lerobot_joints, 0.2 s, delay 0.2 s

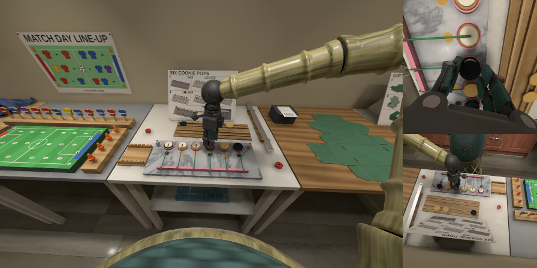R joints 128 29 60 119 -64 -68 5, 592 -20 71, 0 0 -100, 94 -34 0, 43. Torso joints 466. Camera 135 3 503, 75 3 -66, 4 -100 0
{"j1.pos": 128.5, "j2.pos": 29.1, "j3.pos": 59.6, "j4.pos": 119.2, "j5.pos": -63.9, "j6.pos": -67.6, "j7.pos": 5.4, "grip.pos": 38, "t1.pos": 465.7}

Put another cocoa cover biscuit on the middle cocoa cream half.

{"j1.pos": 127.8, "j2.pos": 28.8, "j3.pos": 58.5, "j4.pos": 119.6, "j5.pos": -65.1, "j6.pos": -66.1, "j7.pos": 5.9, "grip.pos": 35, "t1.pos": 465.7}
